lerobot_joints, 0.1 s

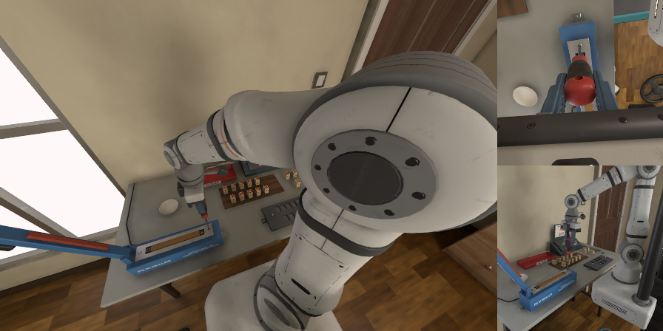R joints -30 -5 128 0 55 123, 352 168 260, 1 1 -100, -100 5 -1, 31. Torso joints 486. Base. Camera 2 123 724, 70 -24 -67, -33 -94 0
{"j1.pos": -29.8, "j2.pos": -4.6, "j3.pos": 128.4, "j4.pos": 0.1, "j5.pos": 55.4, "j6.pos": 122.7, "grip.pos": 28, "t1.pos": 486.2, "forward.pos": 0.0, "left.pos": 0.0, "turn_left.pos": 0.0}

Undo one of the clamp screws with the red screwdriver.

{"j1.pos": -29.7, "j2.pos": -4.0, "j3.pos": 129.1, "j4.pos": 0.3, "j5.pos": 54.2, "j6.pos": 115.3, "grip.pos": 0, "t1.pos": 486.3, "forward.pos": 0.2, "left.pos": 0.0, "turn_left.pos": 0.0}
